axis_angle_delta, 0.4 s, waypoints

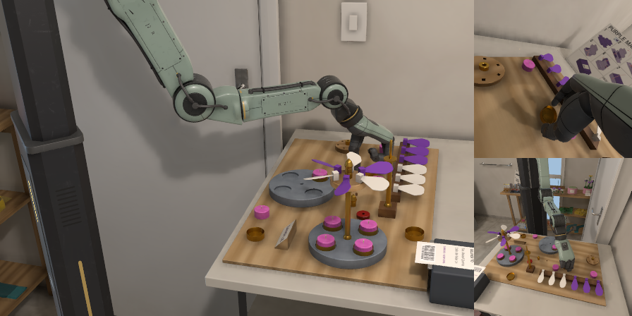R 669 -168 883, -2 0 -100, 96 -27 -2, 30, tips 20 22 148, 20 90 150, 8 52 90, -14 48 80. Base. Camera -270 -1365 1622, 38 83 -42, 90 -44 -6

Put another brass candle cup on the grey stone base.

position: -0.1 0.0 -0.3; rotation: -0.36 -0.93 -0.03 0.1; gripper: 2.2; thumb: 0.0 0.5 0.0; index: 0.0 -0.8 0.0; middle: 0.0 0.0 -0.1; ring: 0.0 0.0 0.0
base: 0.0 0.0 0.0
